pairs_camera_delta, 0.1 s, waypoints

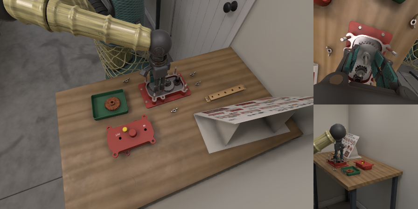R 1 -101 718, -3 47 88, -35 -84 43, 44. Base. Camera 672, 4 -46 -88

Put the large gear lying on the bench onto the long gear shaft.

position x=+1 y=-9 z=-18 rotation rx=+0.4 ry=+0.2 rz=-0.1 | base forward=+0 left=+0 turn_left=+0.0
